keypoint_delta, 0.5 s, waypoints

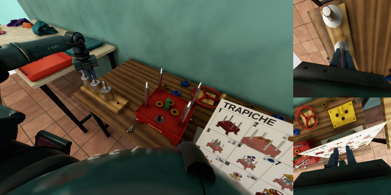R 425 190 94, 15 97 19, 77 0 -64, 24. L -317 385 516, 1 100 1, 89 -1 45, 16. Base. Head 19 47. Camera 535, 0 74 68, 100 0 0

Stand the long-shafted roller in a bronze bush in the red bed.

R500500500 L499472499487500494515500508 B500500500
